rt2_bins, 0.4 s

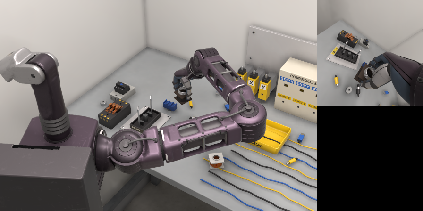R 463 -276 156, 0 0 -100, 75 66 0, 36, tips 13 14 106, 19 64 107, 2 62 107, -11 77 102, -23 78 91. Base. Camera -685 -349 1042, 77 11 -63, 10 -99 -4

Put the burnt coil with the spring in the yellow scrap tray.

0 119 53 129 128 128 85 187 128 128 128 128 128 128 128 128 128 128 128 128 128 128 128 128 128 128
